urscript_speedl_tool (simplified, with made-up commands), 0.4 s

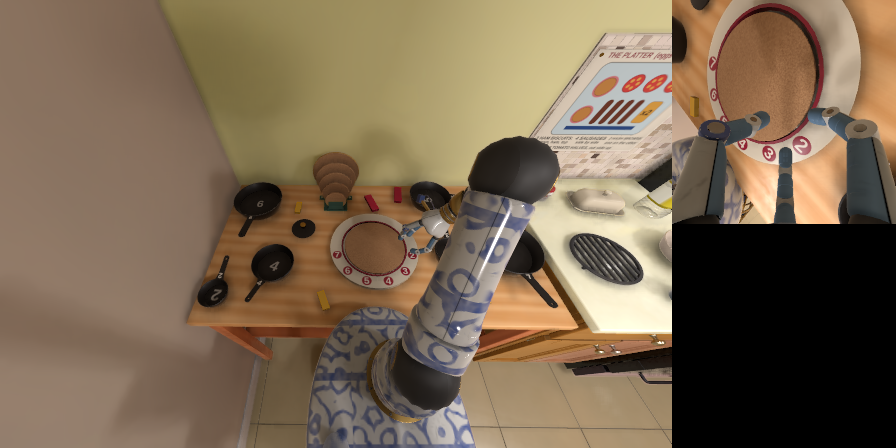R 245 632 432, -55 84 1, 84 55 0, 54, tips 0 -27 147, 32 21 147, -32 21 147. Base. Head 0 52. Camera 703, 0 78 62, 100 0 0

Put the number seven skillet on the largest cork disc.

speedl(in_tool([0.001, -0.018, -0.046, 0.00, 0.00, 0.00]), a=5)
rq_move(157)
set_thumb([0.000, 0.000, 0.000])
set_index([0.000, 0.000, 0.000])
set_middle([-0.003, -0.003, 0.000])
set_base([0.000, 0.000, 0.000])
set_head([0.00, 0.00])
